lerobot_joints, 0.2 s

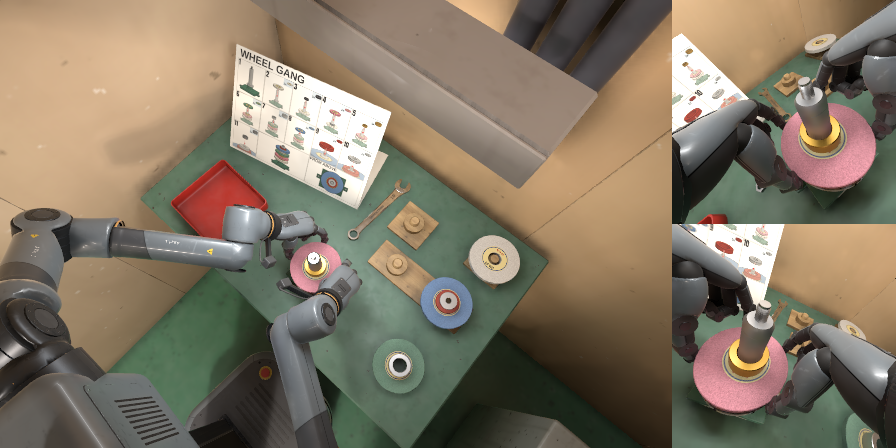R joints 15 12 -58 96 -10 -68 74, 480 77 93, -1 22 -97, 100 -2 -2, 50, tips 13 1 123, 28 91 125, 6 44 75, -13 40 67. L joints 7 57 -45 114 25 -43 52, 492 187 94, -6 -20 -98, -98 18 3, 49, tips 14 -2 124, 28 -90 125, 6 -44 75, -13 -40 67. Torso joints 811. Base. Camera 352 -91 1076, 22 26 -94, 72 -69 -2
{"right_j1.pos": 15.4, "right_j2.pos": 12.2, "right_j3.pos": -58.5, "right_j4.pos": 96.1, "right_j5.pos": -10.1, "right_j6.pos": -67.9, "right_j7.pos": 73.7, "right_grip.pos": 52, "right_thumb_x.pos": 13.5, "right_thumb_y.pos": 1.1, "right_thumb_z.pos": 123.1, "right_index_x.pos": 27.6, "right_index_y.pos": 90.9, "right_index_z.pos": 125.2, "right_middle_x.pos": 5.6, "right_middle_y.pos": 43.9, "right_middle_z.pos": 75.3, "right_ring_x.pos": -13.1, "right_ring_y.pos": 40.2, "right_ring_z.pos": 67.0, "left_j1.pos": 7.4, "left_j2.pos": 57.3, "left_j3.pos": -45.1, "left_j4.pos": 114.5, "left_j5.pos": 25.1, "left_j6.pos": -42.5, "left_j7.pos": 52.3, "left_grip.pos": 51, "left_thumb_x.pos": 13.7, "left_thumb_y.pos": -1.9, "left_thumb_z.pos": 123.6, "left_index_x.pos": 27.5, "left_index_y.pos": -89.9, "left_index_z.pos": 124.9, "left_middle_x.pos": 5.6, "left_middle_y.pos": -43.8, "left_middle_z.pos": 74.7, "left_ring_x.pos": -13.1, "left_ring_y.pos": -40.5, "left_ring_z.pos": 66.6, "t1.pos": 810.9, "forward.pos": 0.0, "left.pos": 0.0, "turn_left.pos": 0.0}

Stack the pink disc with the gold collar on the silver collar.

{"right_j1.pos": 17.9, "right_j2.pos": 12.3, "right_j3.pos": -60.6, "right_j4.pos": 95.6, "right_j5.pos": -8.9, "right_j6.pos": -68.4, "right_j7.pos": 76.5, "right_grip.pos": 40, "right_thumb_x.pos": 18.5, "right_thumb_y.pos": 6.1, "right_thumb_z.pos": 124.1, "right_index_x.pos": 27.5, "right_index_y.pos": 88.2, "right_index_z.pos": 125.3, "right_middle_x.pos": 5.6, "right_middle_y.pos": 43.9, "right_middle_z.pos": 74.3, "right_ring_x.pos": -13.1, "right_ring_y.pos": 40.2, "right_ring_z.pos": 66.0, "left_j1.pos": 7.6, "left_j2.pos": 56.2, "left_j3.pos": -45.4, "left_j4.pos": 115.4, "left_j5.pos": 23.8, "left_j6.pos": -43.9, "left_j7.pos": 53.3, "left_grip.pos": 36, "left_thumb_x.pos": 16.7, "left_thumb_y.pos": -8.9, "left_thumb_z.pos": 123.6, "left_index_x.pos": 27.5, "left_index_y.pos": -88.9, "left_index_z.pos": 124.9, "left_middle_x.pos": 5.6, "left_middle_y.pos": -43.8, "left_middle_z.pos": 74.8, "left_ring_x.pos": -13.2, "left_ring_y.pos": -40.4, "left_ring_z.pos": 66.7, "t1.pos": 809.8, "forward.pos": 0.0, "left.pos": 0.0, "turn_left.pos": 0.0}
